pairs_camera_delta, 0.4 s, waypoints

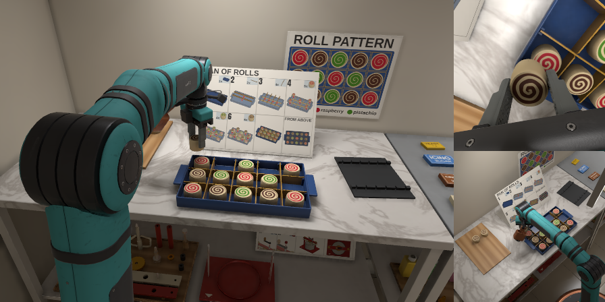R -95 -33 1007, -3 85 52, 63 42 -66, 44. Base. Camera 599, 2 -85 -52

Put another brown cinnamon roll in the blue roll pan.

position x=+82 y=+27 z=-18 rotation rx=-0.1 ry=+0.4 rz=+0.0 grip=-2 | base forward=+0 left=+0 turn_left=+0.0
